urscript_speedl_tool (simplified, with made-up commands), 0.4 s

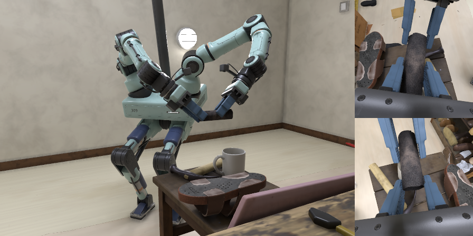R 74 189 949, 75 66 -5, 22 -31 -93, 38. L 137 182 966, -64 68 -37, -22 30 93, 38. Camera 811, 0 20 98, 100 2 0

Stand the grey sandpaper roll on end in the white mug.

right: speedl(in_tool([0.000, 0.000, 0.000, 0.00, 0.00, 0.00]), a=5)
right: rq_move(164)
left: speedl(in_tool([0.000, 0.001, 0.000, -0.01, 0.00, -0.01]), a=5)
left: rq_move(78)
